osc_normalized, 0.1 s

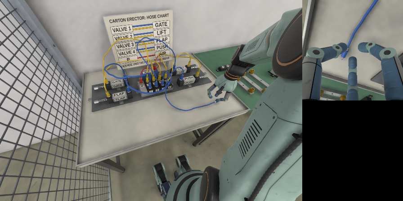R 320 -275 68, 1 0 -100, 100 1 1, 25, tips 0 -20 146, 18 10 147, -18 10 147. Base. Head -17 53. Camera 52 188 553, 58 -18 -80, -29 -96 0

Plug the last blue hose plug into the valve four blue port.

[0.002, -0.002, 0.000, -0.018, 0.013, 0.035, 0.68, 0.000, 0.016, 0.000, -0.012, -0.007, 0.001, 0.015, -0.009, 0.000, 0.000, 0.000, 0.000, 0.000, 0.000]
